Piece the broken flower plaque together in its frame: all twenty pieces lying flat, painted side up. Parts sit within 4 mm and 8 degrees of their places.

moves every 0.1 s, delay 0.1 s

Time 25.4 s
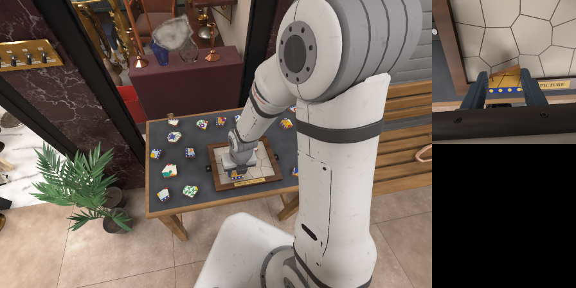C557 R523672330501600500598499521044e534526298 E526557

R500501501
R501503501500499500500
R501505501
R500505500
R500505500
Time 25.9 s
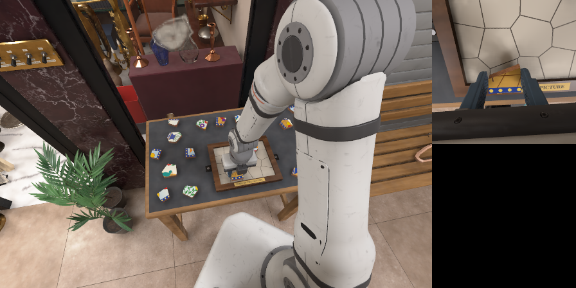C557 R523673330500600500597500522044e534527300 E526557

R500505500
R500506500
R500506500
R500504500
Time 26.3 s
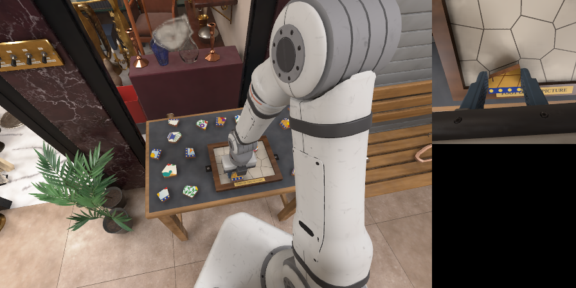C557 R523676330501600500597500522044e533529302 E526557

R500502500
R500501500
hold
hold
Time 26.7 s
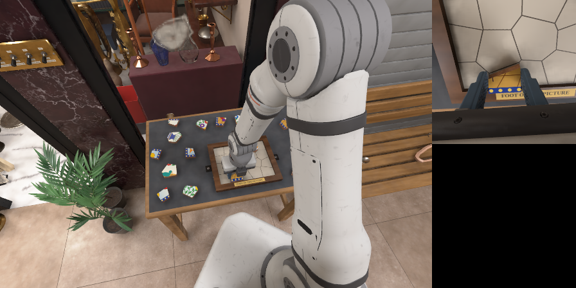C557 R523677330500600500598500522044e533529303 E526557

R500500500500500500510
R500500500500500500506
hold
hold
R500496500
